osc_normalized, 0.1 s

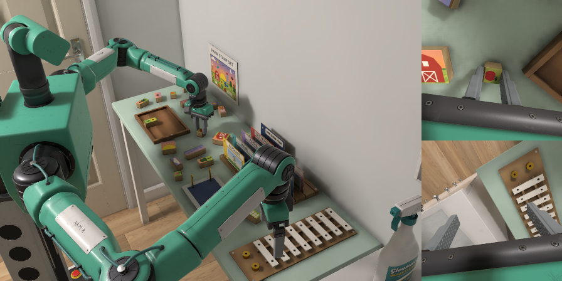R 601 -399 220, 0 0 -100, 0 100 0, 110. L 523 386 30, 1 0 -100, -72 69 -1, 26. Base. Camera 393 -1112 1004, 9 82 -57, 99 -15 -6

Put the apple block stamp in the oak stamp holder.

[0.002, 0.001, -0.001, 0.000, 0.000, 0.000, -1.00, -0.005, -0.003, 0.100, 0.000, 0.000, 0.000, 0.70, 0.000, 0.000, 0.000]
